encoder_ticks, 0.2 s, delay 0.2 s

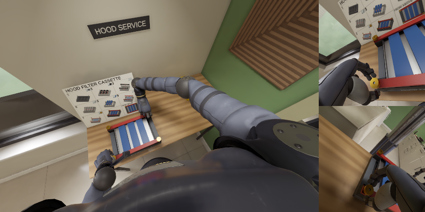R joints 65 4 -96 45 101 -95 -141, 476 -55 86, 0 1 -100, -100 -5 0, 30, tips 15 24 125, 24 69 125, 6 69 125, -10 40 66, -21 39 60. L joints -36 24 -27 134 -32 -76 67, 257 205 86, 0 -1 -100, -89 -46 0, 30, tips 15 -24 125, 23 -69 126, 6 -69 125, -10 -40 66, -21 -40 59. Torso joints 928. Base. Head -18 58. Camera 115 -21 745, 50 -16 -85, -31 -95 0
2785,2091,954,2565,3200,964,443,30,15,24,125,24,69,125,6,69,125,-10,40,66,-21,39,60,1638,2320,1742,3575,1685,1188,2810,30,15,-24,125,23,-69,126,6,-69,125,-10,-40,66,-21,-40,59,928,0,0,2048,1842,2708

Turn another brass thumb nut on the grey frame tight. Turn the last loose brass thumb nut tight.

2794,2048,913,2552,3139,921,307,20,15,26,125,23,62,126,6,61,126,-10,40,66,-21,39,60,1654,2192,1746,3547,1585,1090,2880,7,15,-28,124,24,-64,125,6,-61,125,-10,-40,66,-21,-40,59,928,0,0,2048,1841,2707
